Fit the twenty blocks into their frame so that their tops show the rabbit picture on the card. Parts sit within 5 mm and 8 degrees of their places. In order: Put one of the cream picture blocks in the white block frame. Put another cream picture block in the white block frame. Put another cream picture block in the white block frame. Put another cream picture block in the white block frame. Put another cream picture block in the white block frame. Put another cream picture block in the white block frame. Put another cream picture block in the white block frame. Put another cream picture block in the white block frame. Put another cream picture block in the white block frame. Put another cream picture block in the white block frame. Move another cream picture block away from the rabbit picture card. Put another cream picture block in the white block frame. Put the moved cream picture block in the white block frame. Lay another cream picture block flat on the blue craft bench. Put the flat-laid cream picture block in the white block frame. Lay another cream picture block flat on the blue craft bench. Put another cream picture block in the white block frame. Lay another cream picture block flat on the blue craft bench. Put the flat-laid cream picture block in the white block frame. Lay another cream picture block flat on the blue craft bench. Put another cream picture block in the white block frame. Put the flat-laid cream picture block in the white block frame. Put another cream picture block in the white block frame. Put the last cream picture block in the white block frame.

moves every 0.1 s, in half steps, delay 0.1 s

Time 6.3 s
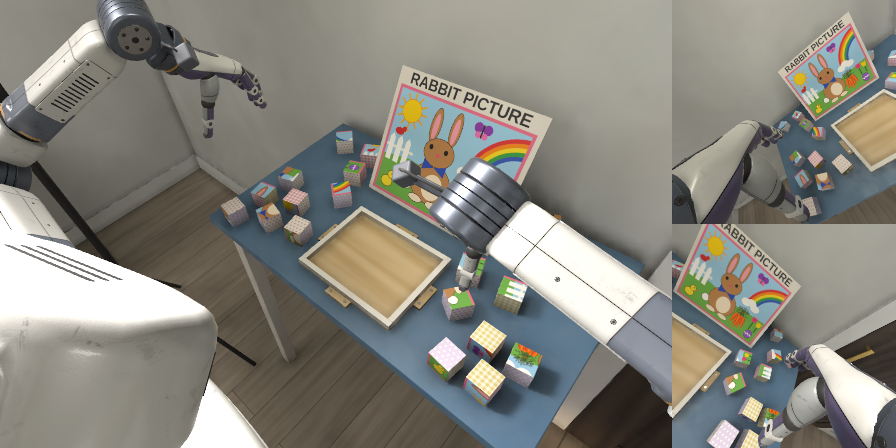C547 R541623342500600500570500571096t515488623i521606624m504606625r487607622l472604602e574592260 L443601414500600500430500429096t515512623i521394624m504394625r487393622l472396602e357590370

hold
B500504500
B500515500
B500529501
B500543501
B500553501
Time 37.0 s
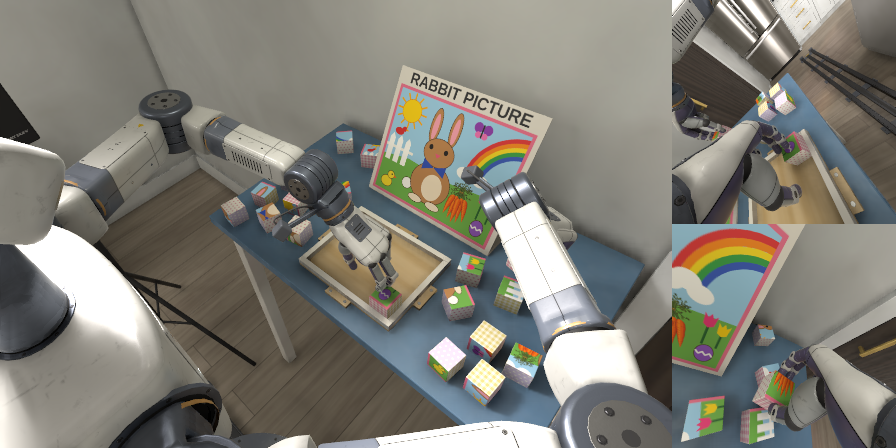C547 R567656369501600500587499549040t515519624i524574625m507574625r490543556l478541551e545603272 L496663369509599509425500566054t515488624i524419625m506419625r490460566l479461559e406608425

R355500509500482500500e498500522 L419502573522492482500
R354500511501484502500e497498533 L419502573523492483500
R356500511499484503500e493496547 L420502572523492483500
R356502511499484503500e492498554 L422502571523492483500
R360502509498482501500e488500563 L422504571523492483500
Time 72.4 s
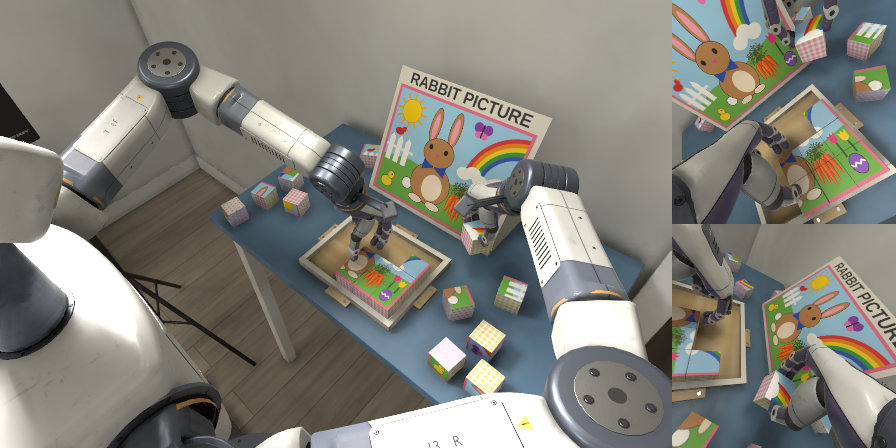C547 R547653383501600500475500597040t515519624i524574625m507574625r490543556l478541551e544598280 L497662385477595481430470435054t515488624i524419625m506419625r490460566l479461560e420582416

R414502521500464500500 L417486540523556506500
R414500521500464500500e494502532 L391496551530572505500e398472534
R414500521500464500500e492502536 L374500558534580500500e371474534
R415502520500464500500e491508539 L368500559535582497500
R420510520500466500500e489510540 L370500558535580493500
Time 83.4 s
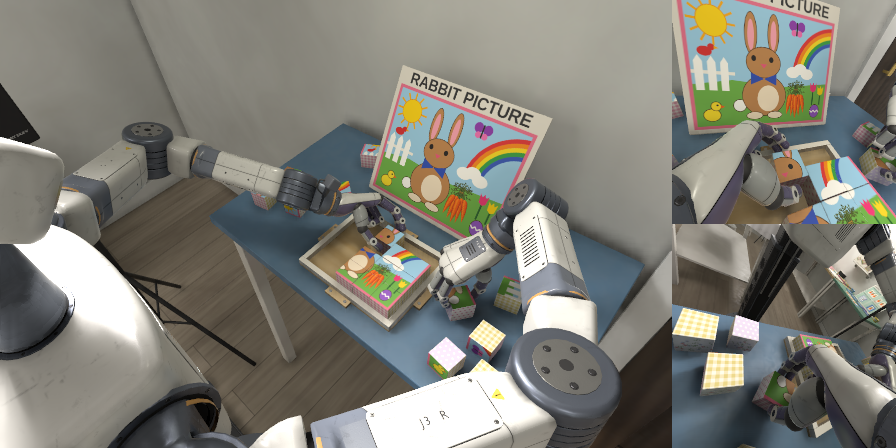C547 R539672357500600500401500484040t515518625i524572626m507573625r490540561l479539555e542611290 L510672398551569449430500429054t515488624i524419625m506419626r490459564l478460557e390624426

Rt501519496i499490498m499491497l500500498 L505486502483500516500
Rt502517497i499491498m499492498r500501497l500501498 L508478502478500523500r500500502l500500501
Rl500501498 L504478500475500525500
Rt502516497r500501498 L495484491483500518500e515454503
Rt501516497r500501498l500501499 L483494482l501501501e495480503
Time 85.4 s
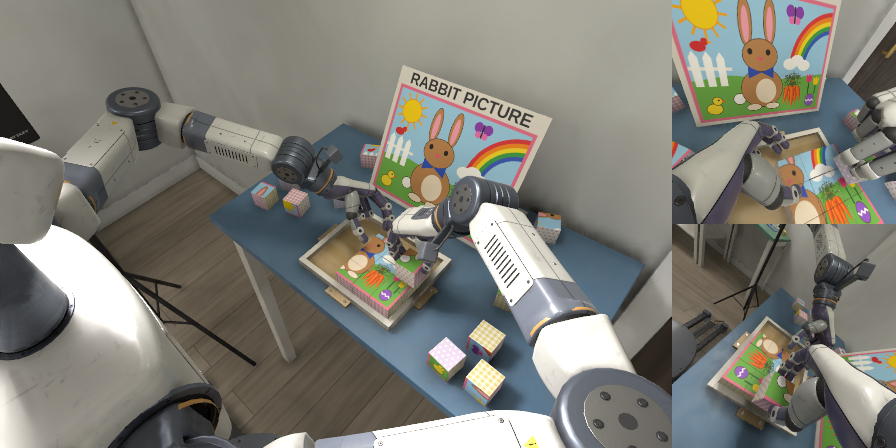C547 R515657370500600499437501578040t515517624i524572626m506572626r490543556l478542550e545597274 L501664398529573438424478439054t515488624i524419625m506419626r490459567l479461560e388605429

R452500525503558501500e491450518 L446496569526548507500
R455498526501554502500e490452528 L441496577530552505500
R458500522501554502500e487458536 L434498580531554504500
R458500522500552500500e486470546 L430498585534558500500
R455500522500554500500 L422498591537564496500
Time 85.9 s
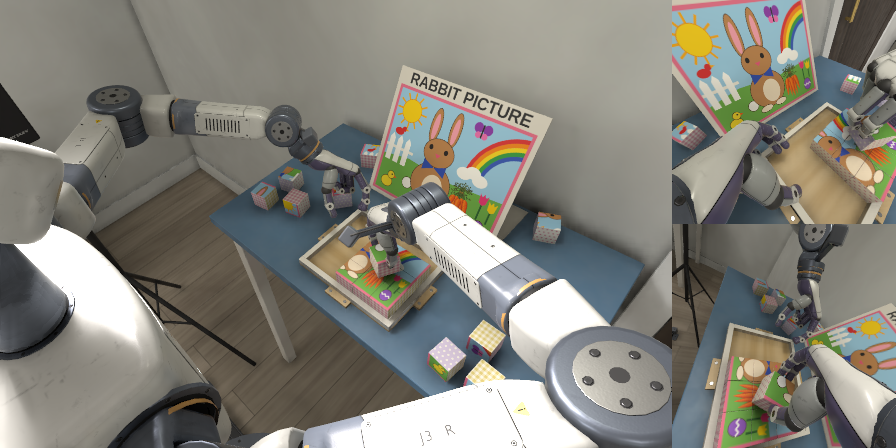C547 R505657376500600500475500597040t515517624i524572626m506572626r490543556l478542550e543588279 L488663414505585448407484466054t515488624i524419625m506419626r490459567l479461560e381606429

R452500525500558500500 L417498596539566493500
R450498529500562500500 L415498600539566488500
R444498532500570500500 L411498601537566485500e457508496
R443498533502574499500 L410500600536564483500e460502496
R440500532502574499500 L420500588531558481500
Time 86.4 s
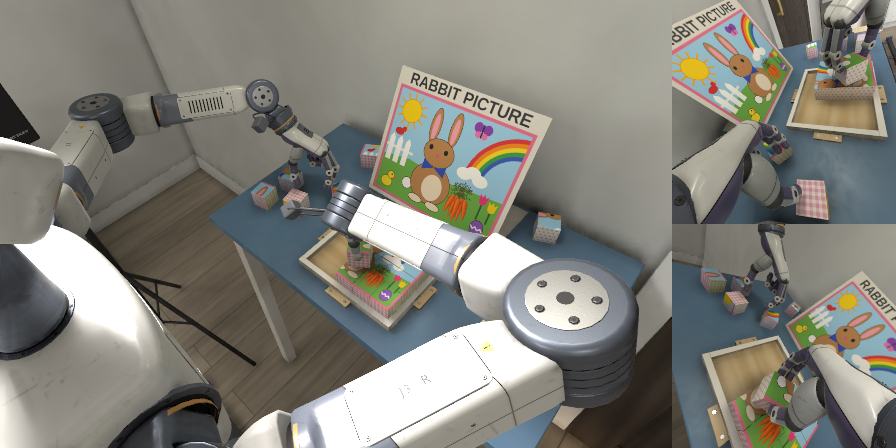C547 R492656383500600499531501595040t515517624i524572626m506572626r490543556l478542550e536585301 L465663441492598483402495521054t515488624i524419625m506419626r490459567l479461560e369608429

R443504530500570500500e435496609 L433502574525548482500
R458510522500552500500 L458506549516532487500
R475522513500534500500 L477512526510516493500
R489538506 L493512508
R498544501 L499508503
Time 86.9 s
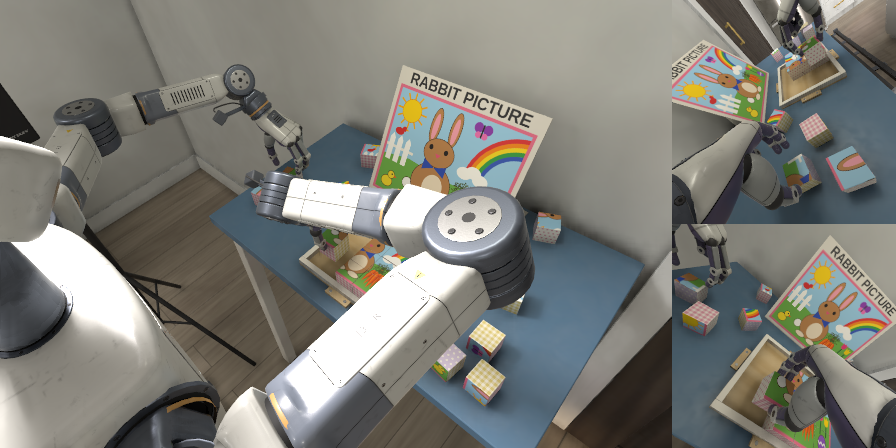C547 R481659388500600500569500572040t515517624i524572626m506572626r490543556l478542550e525587319 L453665456501600500412501548054t515488624i524419625m506419626r490459567l479461560e364610428

R500538500
R500522500500500500500
R497510499 L499500498500502500500
R500502500
hold
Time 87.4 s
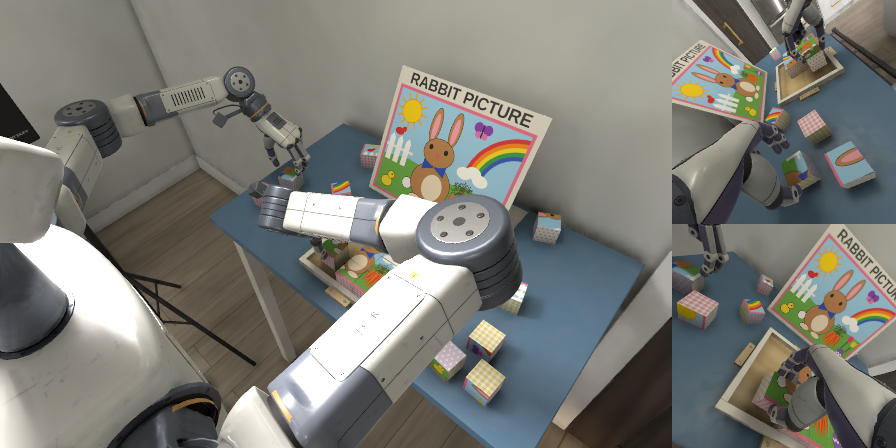C547 R481666388500600500570500571040t515517624i524572626m506572626r490543556l478542550e525591320 L453666456501600500413500549054t515488624i524419625m506419626r490459567l479461560e364610428

hold
R500500500
R499500498
R502504492 L501502502
R503510485 L501506502498498501500
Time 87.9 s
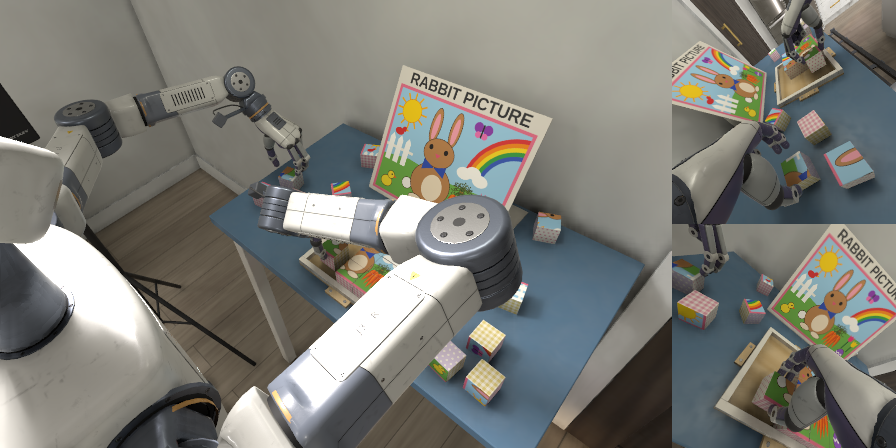C547 R481666388500600500570500571040t515517624i524572626m506572626r490543556l478542550e525591320 L453666456501600500413500549054t515488624i524419625m506419626r490459567l479461560e365610428

R504516482 L501514502
R501518481e504502495 L500522500499498503500
R501516484 L500526500
R500514487 L498528501
R499510489 L499520503
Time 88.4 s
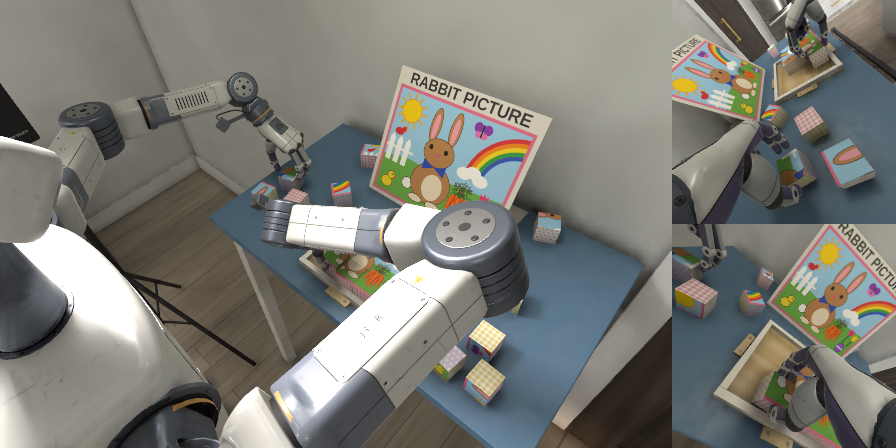C547 R482669384500600500570500571040t515517624i524572626m506572626r490543556l478542550e526592318 L453670456499600499412500548054t515488624i524419625m506419626r490459567l479461560e366612428

R501508493 L500512500
L502506499
hold
L500500500
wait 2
Rt500509499i499496499m500496499 Lt500495500i500505500m500505500
Rt499500500i500499500m500499500
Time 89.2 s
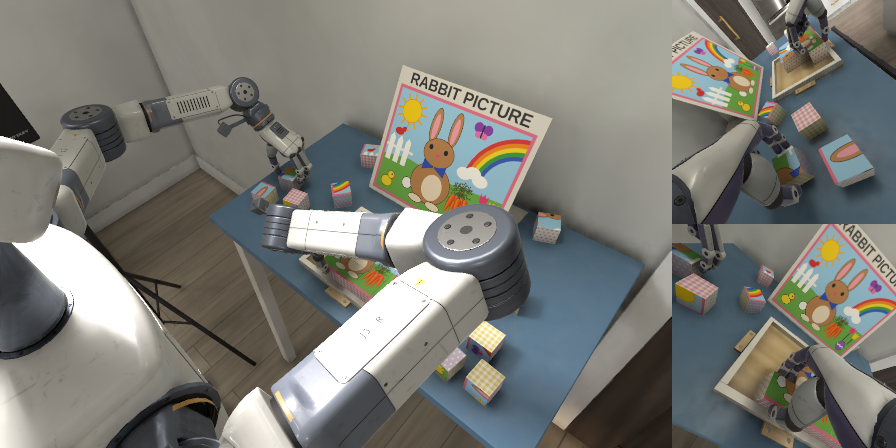C547 R482671383500600500570500571040t515517624i524572626m506572625r490543556l478542550e527592318 L453672456499600500412500548054t515488624i524419625m506419626r490459567l479461560e366613428

Rt500498500i500502500m500502500 L500498500t500495500i500505500m500506500
Rt500496500i500504500m500504500 Lt500496500i500505500m500506500
R499500498t500494500i500509500m500509500r500499502l500499501 Lt500496500i500505500
Rm500507500r500497503l501498505 L500500500t500498500i500501500m500502499
Rt500499500i500504500r500498506l500499504 Lt501489498i499503499m500504498r500500498l500499498
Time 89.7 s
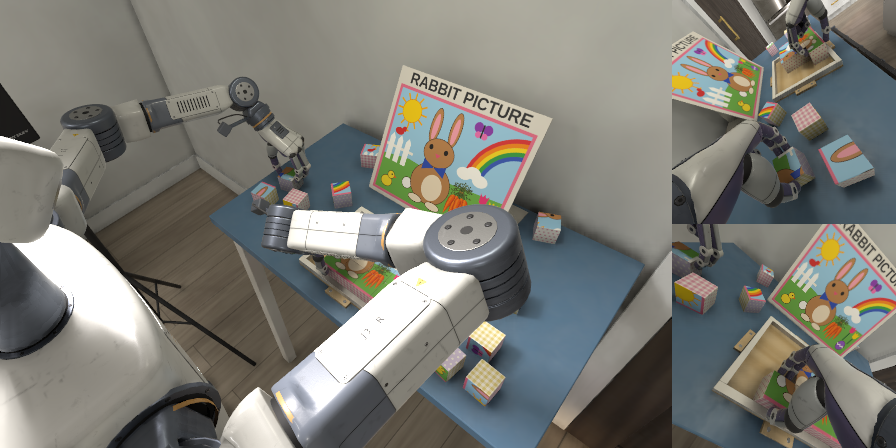C547 R482671383500600500570500571049t515513625i524577626m506577626r490543556l478542551e527593318 L453672456499600500412500548043t515483625i524426626m506426626r490459567l479461560e366613428

Rr500499504l501499506 Lt501481496i499507498m500507497r500500497l500500497
Rr500500503 Lt501479495i499509498m500509497l501500497
Rr500500502l501499504 Lt501480496i499511498m500511497r500500497l501500497
Rr500500502 Lr499500497
Rr500500502 L500500500l500500498
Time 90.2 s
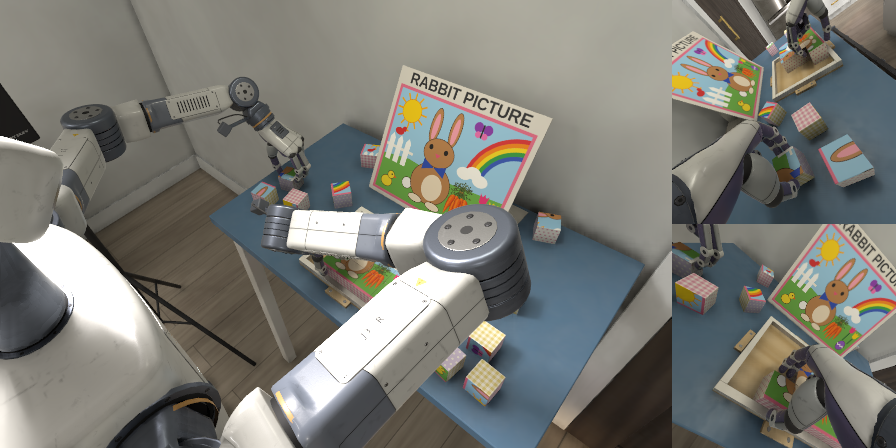C547 R482671383500600500570500571055t515512624i524581626m506582626r490540563l479539558e527592318 L453672456499600500412500548040t515481624i524426625m507426625r491460563l479461556e366613428

R500496500r500500502 L500496500r500500497l500500498
R500490500r500500502 L500488500500498500500
R502478499r500500502 L503470494500492500500r500499497l500499498
R502466499499498498500 L509446486500480500500
R513464495 L514434475502464499500
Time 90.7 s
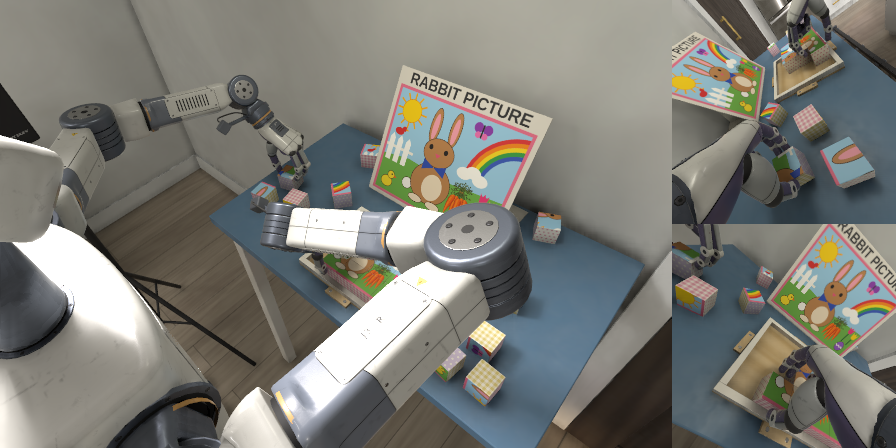C547 R482668383500600500570500571055t515512624i524581626m506582626r490540566l479539559e527590317 L453669455499600499411500545040t515481624i524426625m507426625r490459559l479460553e364611428

R536474488499498498500 L522434464502448499500r500499498l500499498
R573486475499496498500e537482437 L524450456500440500500
R615494461499492494500e551482405 L528468454499436498500
R648498455498490492500e558488379 L527486456499438498500r499499499l500499499
R665500453498488492500e555496365 L527494456499438498500e495478498
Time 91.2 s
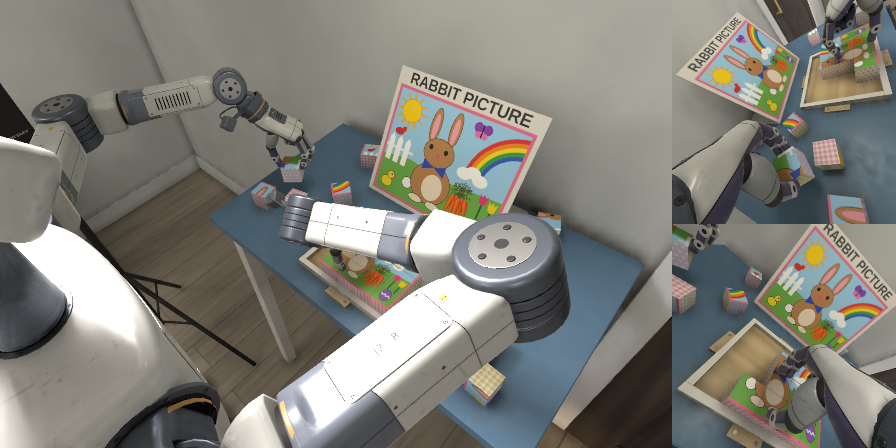C547 R499663378503600499567498574055t515512624i524581626m506582626r490540566l479539559e537586299 L458657446500600500400500501040t515481624i524426625m507426625r490458557l478459551e356605426

R666500459500486491500e541500372 L525498457500440500500
R662500468499486489500e528502390 L523500458500440500500
R653500478499488489500e516504415 L523500458500438500500
R645500487499488489500e509504436 L528500458499436498500
R638502495499488489500e506506456 L530500455500430500500
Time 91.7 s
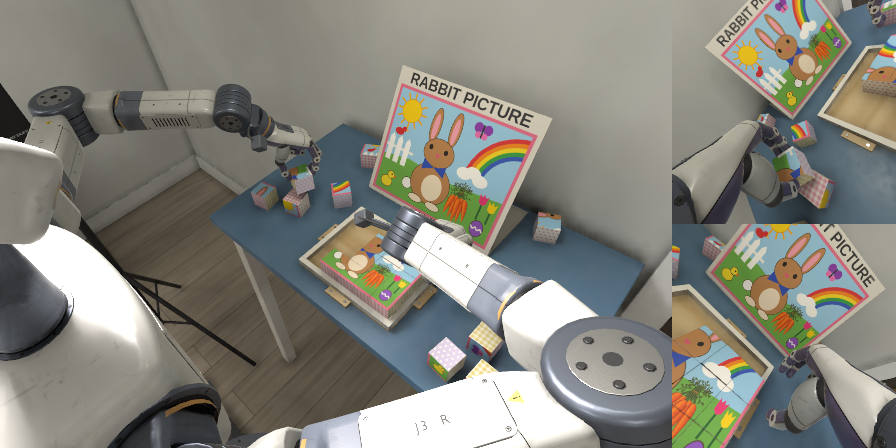C547 R538663370511599499558495581055t515512624i524581626m506582626r490540566l479539559e543587275 L464656436500600500413500452040t515481624i524426625m507426625r489458556l478458550e361602427

R629500504501488488500e504508478 L532500449500424500500
R618500514502488490500e503510496 L532498445500420500500
R607500523502488490500e500506513 L534500444500418500500
R599500533501488488500 L535500443500416500500
R590500543501488488500 L534502441499414503500
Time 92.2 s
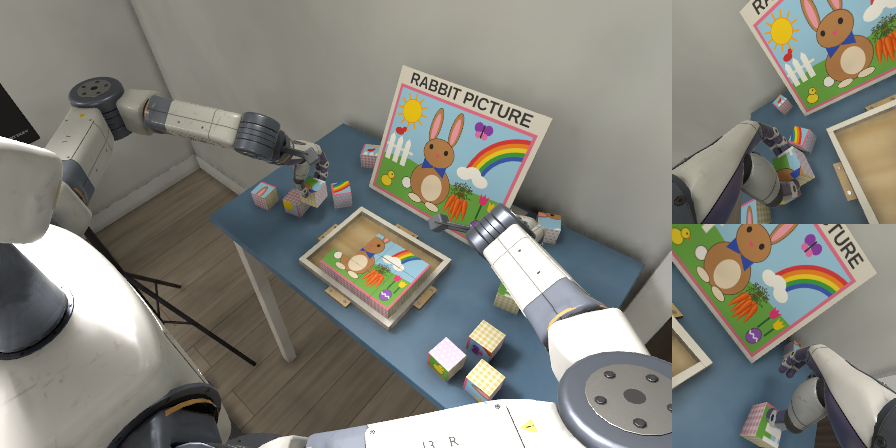C547 R568663372519598500548490587055t515512624i524581626m506582626r490540566l479539559e544588275 L472656423501600500460500409040t515481624i524426625m507426625r489458556l478458550e387601429

R582502552502488490500 L535502438499414503500e642490473
R571500562502488490500e492518566 L535502438499414503500e639462458
R563500571502488490500e487522577 L536500440499412503500e632436446
R553498578502488490500e483530584 L534498441499412503500e622430435
R541502578502488490500e480542581 L530506446499418503500e605442433
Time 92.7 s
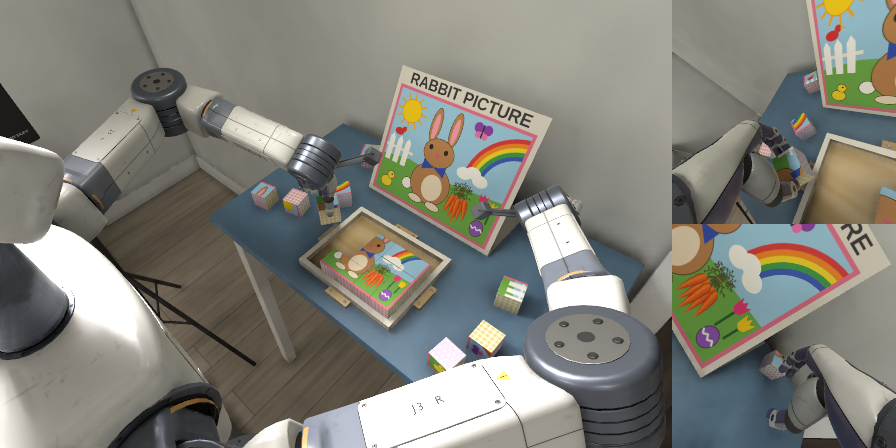C547 R586663385526596502539487591055t515512624i524581626m506582626r490540566l479539559e542592287 L480656410501600500524500403040t515481624i524426625m507426625r489458556l478458550e413595422

R530502574502490492500 L528516451500428500500e587462438
R517506557502494495500 L521530462500446500500e564480450
R506510537503496496500 L513540477498466501500e542502469
R500512518501498497500 L506540490498484501500e522516486
R499512507 L503532496e511514494
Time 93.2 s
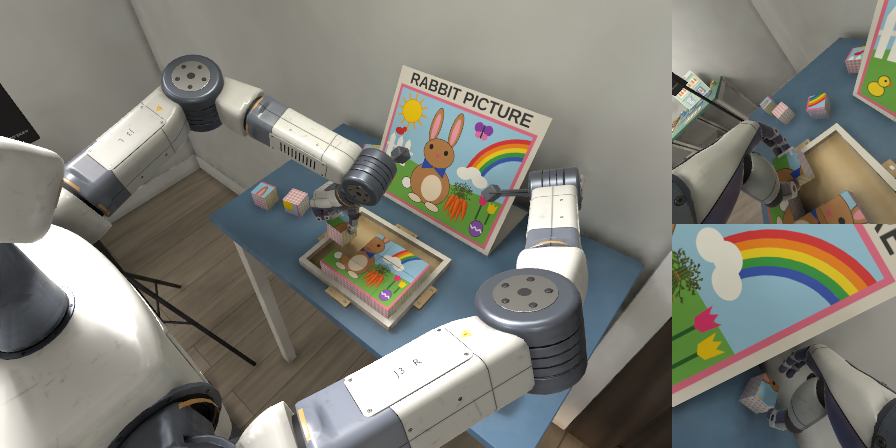C547 R594664400531595506532484593055t515512625i524581626m506582626r490540566l479539559e537601303 L486662399500600501570501429040t515481624i524426625m507426625r489458556l478458550e433587409

L499516498e505506497
L499506498e502502499
Le497506504
R500500500
hold
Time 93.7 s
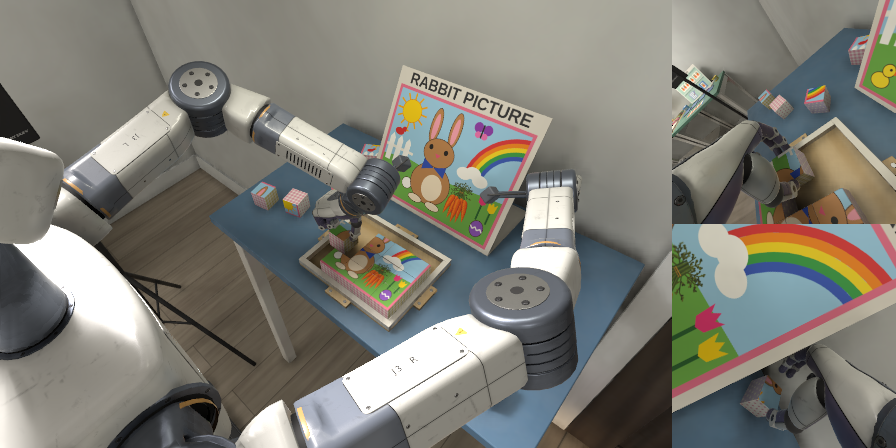C547 R594666401532595506532484593055t515512625i524581626m506582626r490540566l479539559e537602304 L486666399499600500571500430040t515481624i524426625m507426625r489458556l478458550e434590409

hold
R500504500 L498506496501498497500
R502508499 L495512491
R503518501 L495518487503498496500
R504526500 L495518487
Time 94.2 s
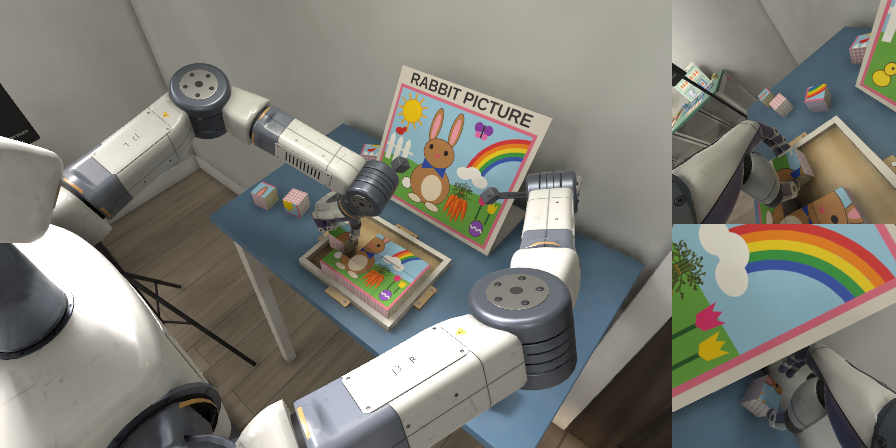C547 R594666401532595506532484593055t515512625i524581626m506582626r490540566l479539559e537603304 L486667398501600500572500431040t515481624i524426625m507426625r489458556l478458550e434591409

R504534500 L494518489
R504534498 L494514492
R502526499 L494510494
R502514499502500499500 L496506497
hold
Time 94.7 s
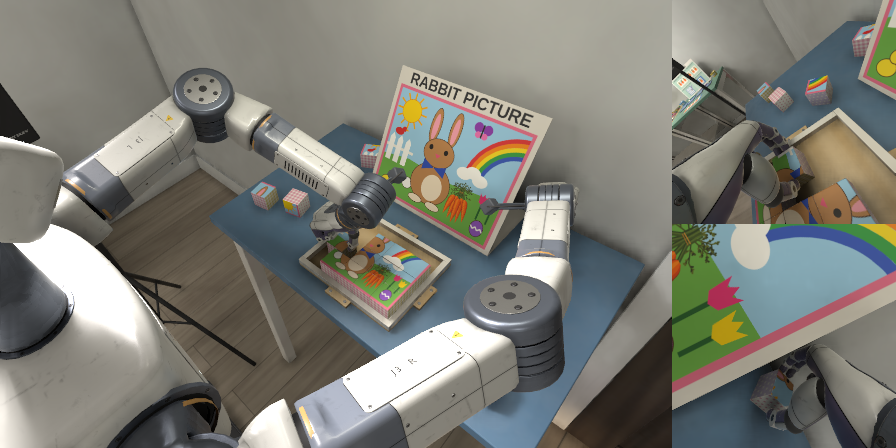C547 R595673400532595506532484593055t515512624i524581626m506582626r490540566l479539559e536608305 L485671396502600501572500431040t515481624i524426625m507426625r489458556l478458550e434593409

R502504499 L499502498
hold
hold
hold
Rt500510500i500495500m500495500 Lt501490498i500505499m499505499
Lt499500500i500501500m500501500
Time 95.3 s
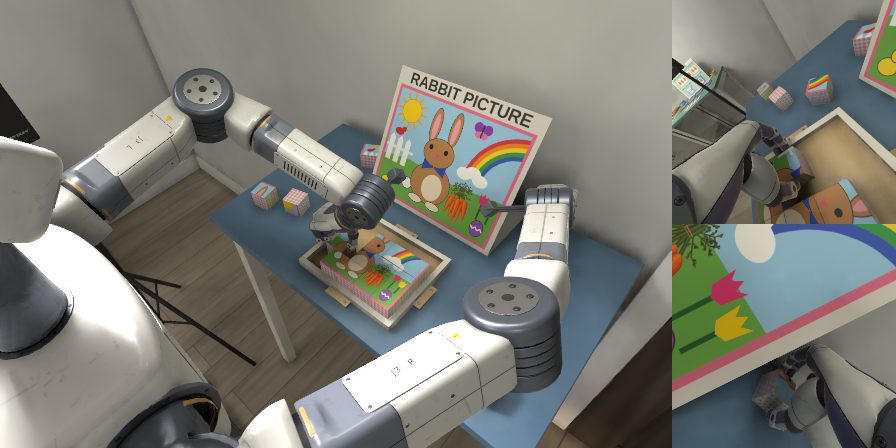C547 R595674400532595506532483593054t515512625i524581626m506582626r490540566l479539559e536609305 L484671396502600501572500431040t515481624i524426625m507426625r489458556l478458550e434593409

R500498500t500504500i500495500m500494500 Lt500502500i500498500m500498500
Ri500494500m500494500 Lt500504500i500496500m500496500
Rt501504499i500497499m500497499 Lt500505500i500493500m500493500r500501502l500501501
Rt501515497i500496499m500496498r500500498l500500498 Lr501503503l501502505
Rt502523495i499494499m500494498r500500497 Lr500502506l500501504
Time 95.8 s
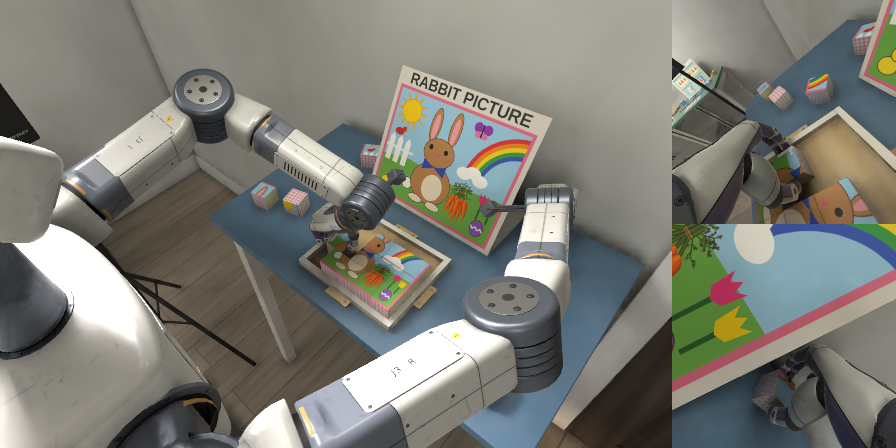C547 R595674400532595506532483593043t515517625i524575625m506575626r490540566l479539559e536609305 L484671395501600501572500431051t515486624i524421625m507421625r490458557l478459551e434593409

Ri499492499m500492498l501500497 Li500499500m500499500r500501504l501501506
Rt501520495i499489498m500490497r500500497 Lr500500503
R500502500t501519496r500500497l501501498 Lr500500502l501501504
Rl500500498 L498498501494500494500r500500502
R500500500r499500497l500500498 L496496505484500483500r500500502e464488526
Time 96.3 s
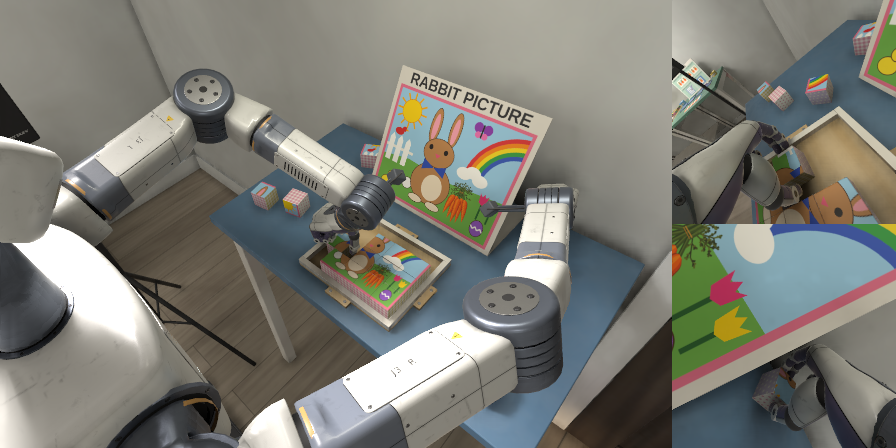C547 R595674400532595506532483593040t515520624i524575625m507576625r491540561l479540555e536609305 L484671395502600501572499431054t515488624i524419625m507419625r490460563l479461558e434593410

R500498500 L493492508474500473500t500499500r500500502
R498496501r500501497l500501498 L492490506467500468500r500500502
R497490499500502500500 L498492501472502472500
R498482496500504500500 L507496492484502483500
R498472488500506500500t502520495m499491498r499501498l500501498 L517500482
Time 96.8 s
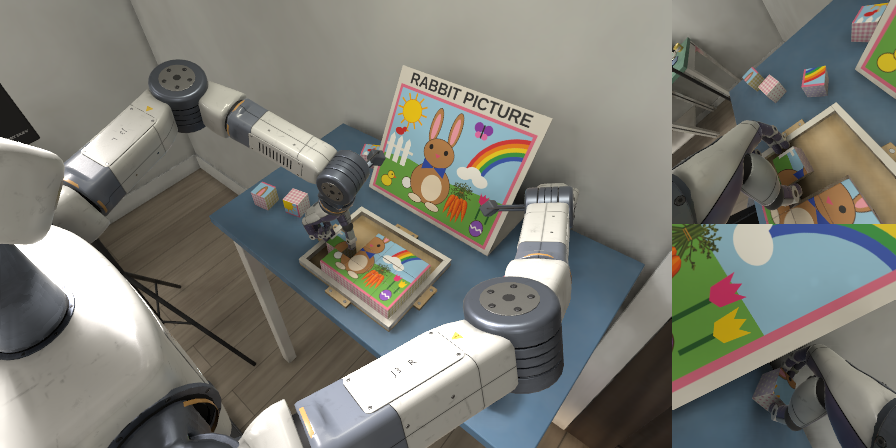C547 R594673400532594506532483593040t515520624i524575625m507576625r491541558l479540553e536607305 L484669396523595481569470434054t515487624i524419625m507419625r490460566l479461559e420592419

R499466480500510500500e509456479 L521500475
R496460471501514502500e512444471 L520500478
R493458461501520502500r500502499e516450462 L516500483
R491458453500524500500e516454453 L510500490
R489460445500530500500e515458451 L505500493
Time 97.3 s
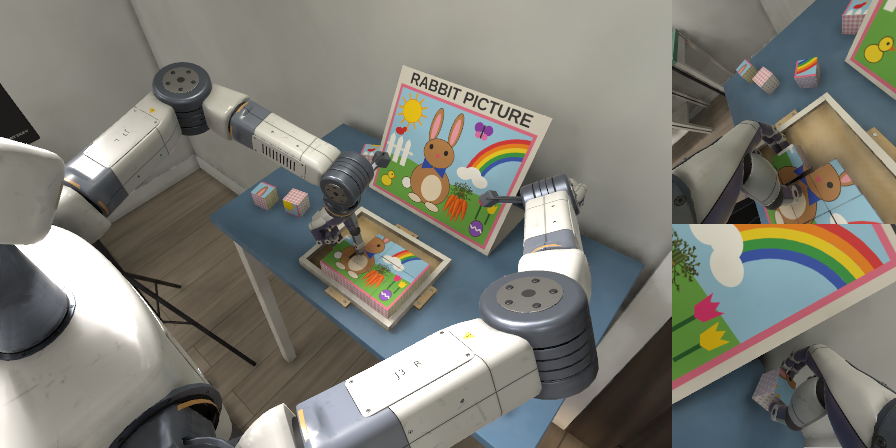C547 R594665395532595503541483590040t515520624i524575625m506576625r490542556l478541551e539598299 L488669391524595480568469434054t515487624i524419625m507419625r490460566l479461559e424593416

R488466439500534500500 L500498500
R486470431498538501500 L494496506
R485480424498540501500 L491492509
R485486420499542503500 L495486507
R486498417501544502500e510498454 L498480517501506502500
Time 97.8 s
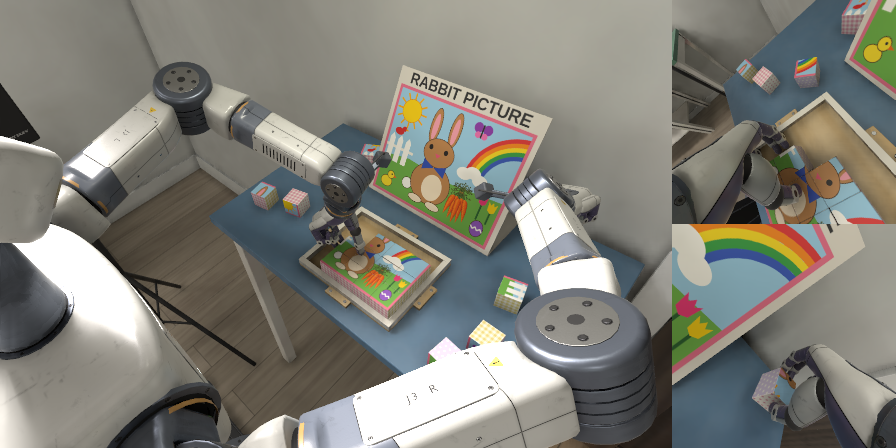C547 R590657377532595493567483572040t515520624i524575625m506576625r490543556l478541551e542588284 L488668391524595480568469434054t515487624i524418625m507418625r490460566l479461559e423592417

R486506414498546501500e509506457 L500472534505516504500
R486516417498544501500e507508467 L498474569510528510500
R485524424498542501500e505506475 L497484606516544514500
R488532434498536501500e504510482 L495496632520556517500
R491540448498528501500e503514494 L493500642524562515500
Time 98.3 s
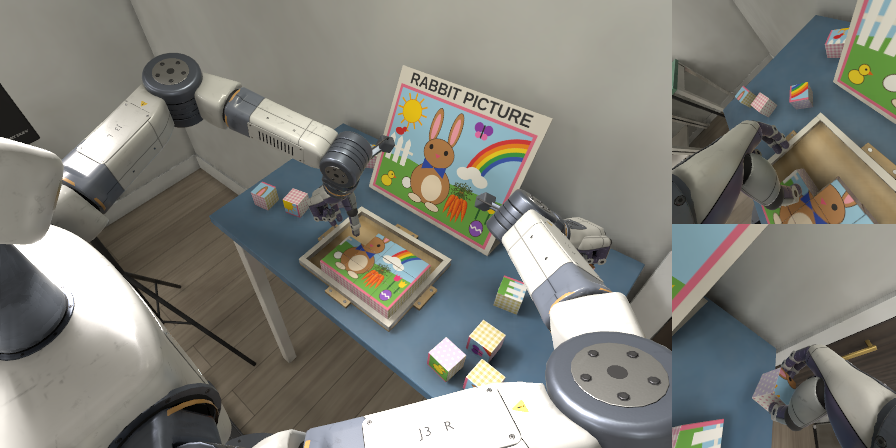C547 R587660357527595483588482543040t515520624i524575625m506576625r490543556l478541551e544589276 L487664407512598483553479418054t515487624i524418625m507418625r490460566l479461559e419588418

R494542463498520501500 L493500637526560511500
R494542476499514503500 L494500621524554507500
R498534488 L494502591519540506500
R499528494498504501500 L496508556513524502500e483496507
R499518498 L499512528507512501500
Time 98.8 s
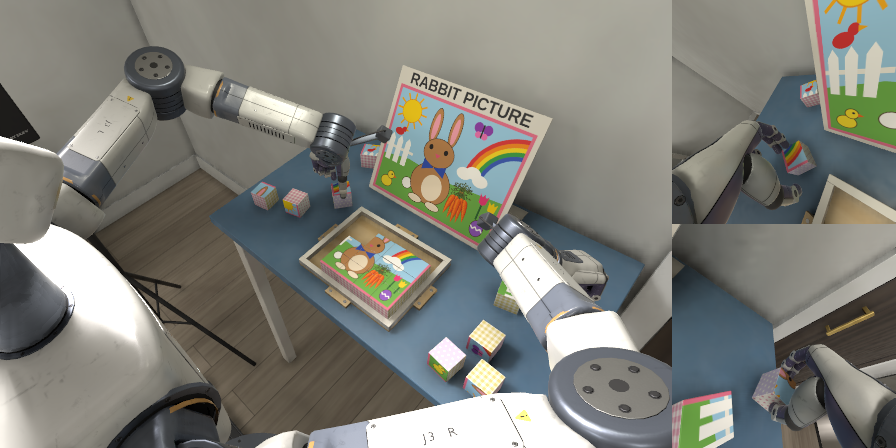C547 R586669349524595479594483531040t515520624i524575625m506576625r490543556l478541551e544593275 L485664436499600498514498401054t515487624i524418625m507418625r490460566l479461559e411587422

R500510500 L500510509
R500506500 L501508502
hold
hold
hold
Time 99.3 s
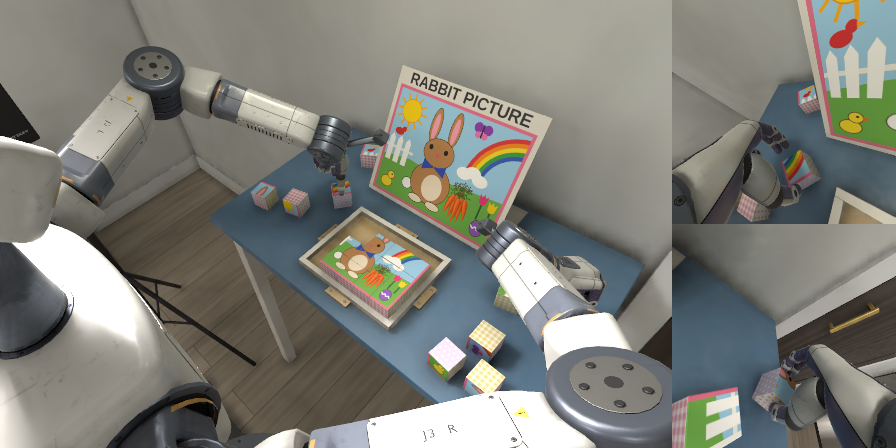C547 R586671349524595478594483531040t515520624i524575625m506576625r490543556l478541551e544594276 L485666438499600500511500401054t515487624i524418625m507418625r490460566l479461559e411587422

R499504498503498501500 L499502498
R499510498 L499504498
R499516498 L502512499499498498500
R500516500t501520495 L502520499
R500512500 L500528500
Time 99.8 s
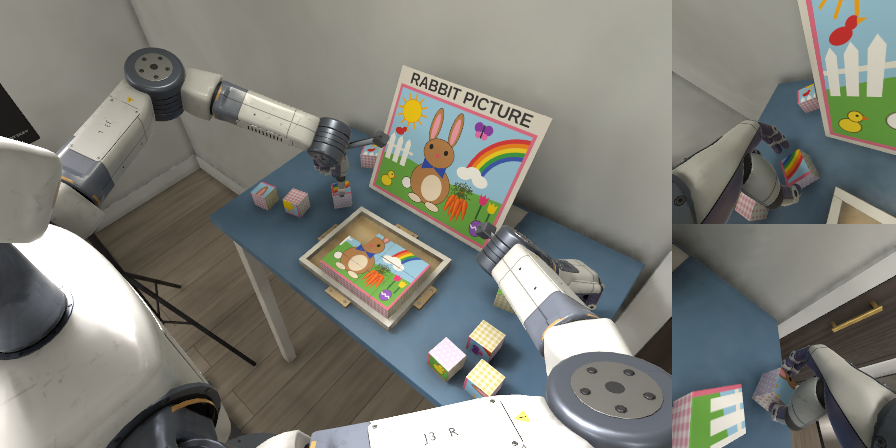C547 R585673349524595480594484531040t515520624i524575625m506576625r490543556l478541551e545595276 L485667438500600500512500401054t515487624i524418625m507418625r490460566l479461559e411588422

R500508500501498502500 L500528500
L500520500
L500512500
hold
hold
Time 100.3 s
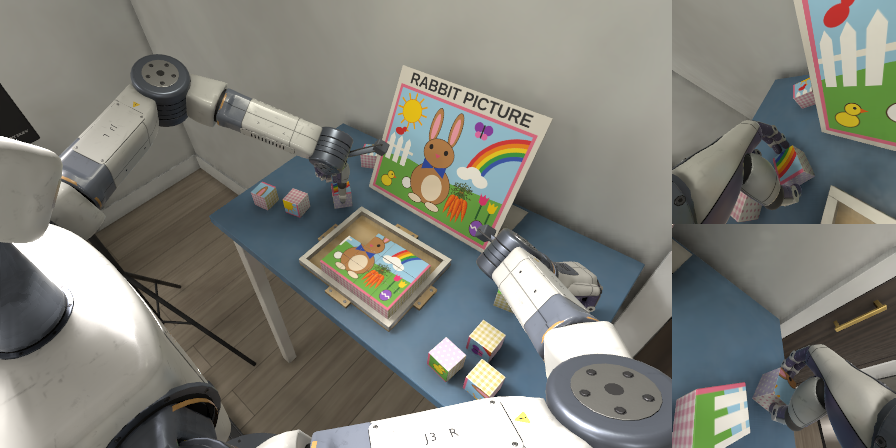C547 R585674349523595480593484532040t515520624i524575625m506576625r490543556l478541551e545596275 L485672438500600500512500401054t515487624i524418625m507418625r490460566l479461559e412591422

hold
Rt501515497i499492499m500493499 Lt500495500i500505500m500505500
Rt500505500i500497500m500498500
Rt500499500i500501500m500501500 Lt500495500i500505500m500505500
R500500500t500497500i500503500m500503500 Lt500496500i500505500m500505500
Rt500495500i500505500m500505500 Lt500496500i500505500m500505500
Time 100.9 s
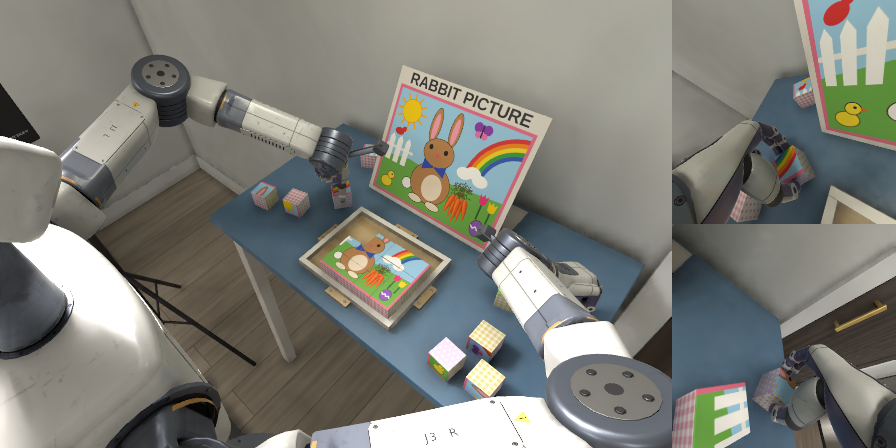C547 R585674349523595480593484532043t514519624i524577625m506577625r490543556l478541551e545596275 L485672438500600500512500401044t515483624i524424625m507424625r490460566l479461559e412591422

Rt501493500i500506500m500506500r500498504l500500503 Lt500499500i499500500m500501500
Rt501495500i500502500m500502500l500499503 Lt500492499i499502500m500503499r500499499l500500499
Rr500498507l501498506 Lt501484497i499506499m499506498r500500497l500500497
Rr500500504l500499503 Lt501479495i499509498m499509497
Rr500500502 Lt501481496r500500497l501499497
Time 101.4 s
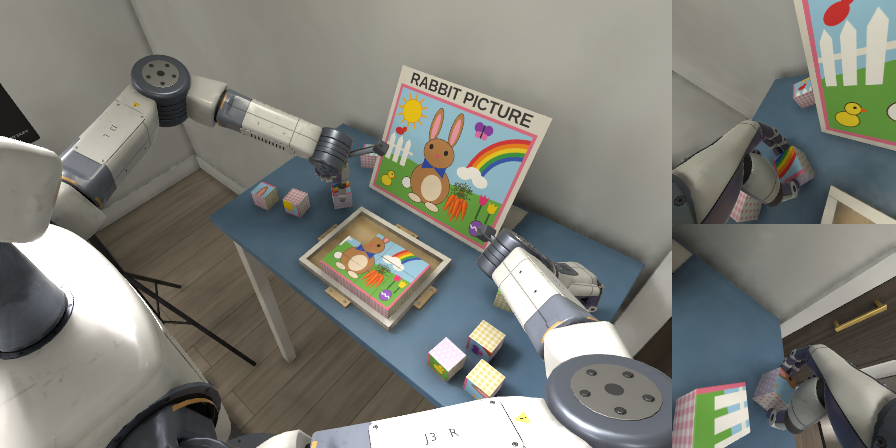C547 R585674349523595480593484532054t515512624i524581625m506582625r490541562l479540556e545596275 L485672438500600500512500401040t515480624i524425625m506425625r490460563l479461557e412591422

Rr500500502l500500502 Lt501480496i499511498m500511497r500500497l501499498
Ll501499498
R500498500r500500502 L500498500r500500497l500500498
R500492500r500500502l501500501 L500496500l500500498
R500482500500498500500l501500501 L500492500
R499462498503486501500 L500486500502502499500r500499498l500499498
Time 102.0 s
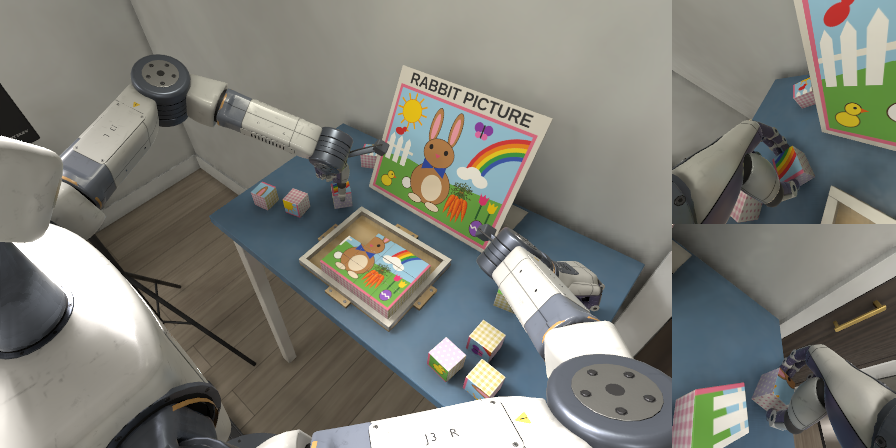C547 R585674349523595480593484532054t515512624i524581625m506581625r490541565l479540558e545596275 L485672438500600500512500401040t515481624i523426625m506426625r490460559l479460553e412591422

R501448497505472504500r500499501l500499501e500472453 L500480500502506499500
R500450496505452509500e498472428 L500478500500512500500
R500466496506436511500e496484416 L501478497500520500500r500499499l500499499
R501484497505428513500e496506416 L502484499500530500500
R503494496503430514500e496518428 L500492500500538500500
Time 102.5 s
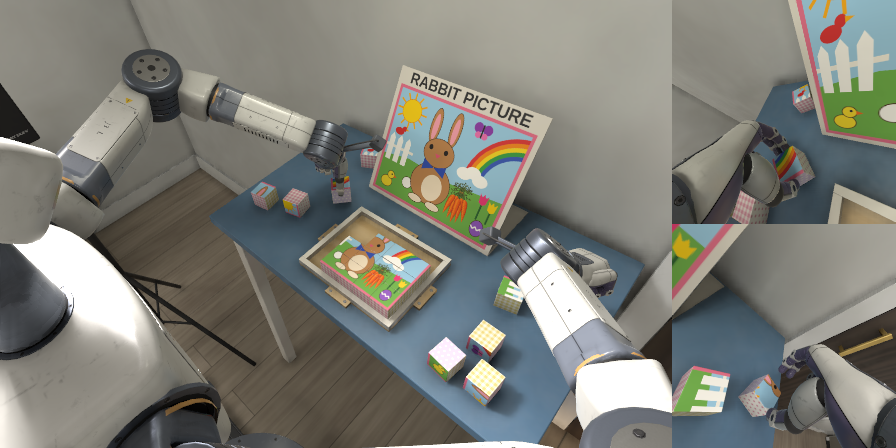C547 R585664349523597491577487562054t515512624i524581625m506581625r490540566l479539560e544590262 L485667438501600500502500400040t515481624i523426625m506426625r490459557l478458551e409588423

R504500498503436514500 L499498503500546500500r499499499
R502500499502442512500 L499500503500550500500e460490510
R503498501501448511500 L499500503500552500500
R504498500500452509500 L501498502500552500500
R504500498500452509500 L500500500500550500500
